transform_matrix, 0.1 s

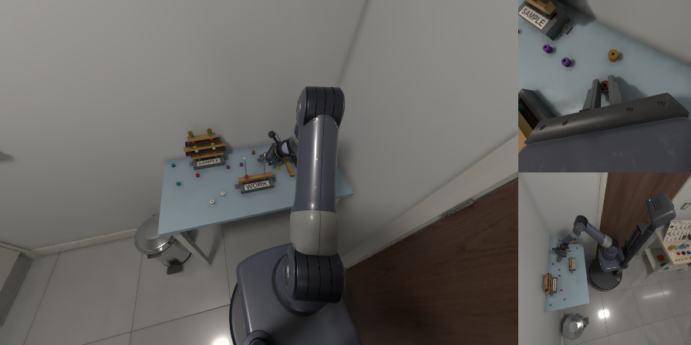R 618 -29 17, 46 54 -71, 76 -65 0, 16. Base. Head -14 53. Camera 14 135 720, 59 -15 -79, -25 -97 0
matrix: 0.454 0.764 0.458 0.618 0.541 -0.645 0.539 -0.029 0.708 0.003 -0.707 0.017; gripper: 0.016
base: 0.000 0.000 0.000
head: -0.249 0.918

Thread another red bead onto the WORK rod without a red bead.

matrix: 0.454 0.764 0.458 0.618 0.541 -0.645 0.539 -0.029 0.708 0.003 -0.707 0.037; gripper: 0.000
